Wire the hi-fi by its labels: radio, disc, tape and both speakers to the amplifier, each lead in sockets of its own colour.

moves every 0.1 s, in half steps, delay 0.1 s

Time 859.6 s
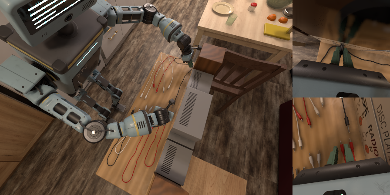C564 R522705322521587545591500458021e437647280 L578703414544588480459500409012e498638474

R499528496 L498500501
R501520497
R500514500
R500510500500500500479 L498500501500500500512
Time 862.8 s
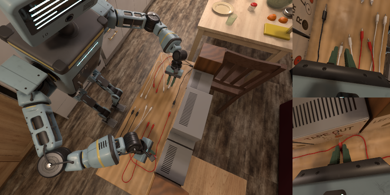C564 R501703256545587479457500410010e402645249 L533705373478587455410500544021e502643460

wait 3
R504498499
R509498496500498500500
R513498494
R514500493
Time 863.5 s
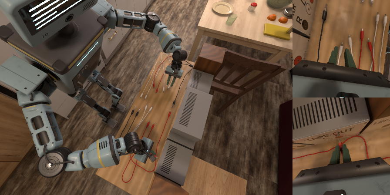C564 R502702255546587479458500409010e403644250 L533705373478587455410500544021e502643460

R517500493
R520500491
R524498489
R525498487
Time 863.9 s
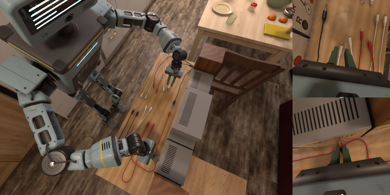C564 R504703254545587479458500409010e406645251 L533705373478587455410500544021e502643460

R524500489
hold
hold
R508498497 L502514496
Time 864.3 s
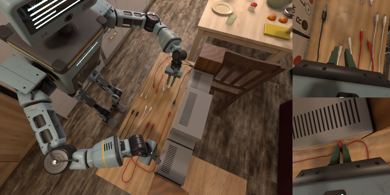C564 R506703254544588480458500409010e407645252 L533705373478587455410500544021e502643460

R500498500 L501524494
R498498501 L501526497
L498520501
L498514501
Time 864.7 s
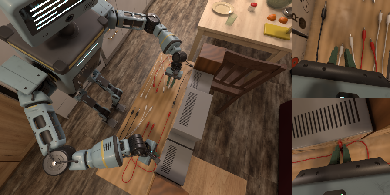C564 R506703254545587479458500409010e406645251 L533709372478587455410500544021e502645459

R501498502500500500512 L500508500500500500479
hold
hold
L502504499
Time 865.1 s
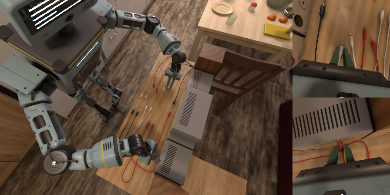C564 R506702254545587479458500409022e406645251 L532710372478587455410500545010e502646458

R497500499 L502502499
R493488505e495488493 L502494499
R489476512500498500500 L499478496500498500500
R479466526500486500500 L496454483500486500500
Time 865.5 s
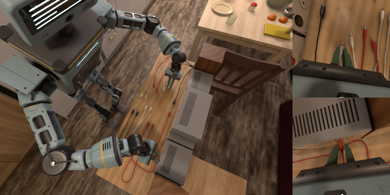C564 R505701255545587479458500409022e405643250 L533709372478587455410500544010e502645459

R472464541500472500500 L492438467500472500500
R473464553500458500500 L485438447498458501500
R473470560500446500500 L481446430498446501500e511476488
R474476561500442500500 L477460421498442501500
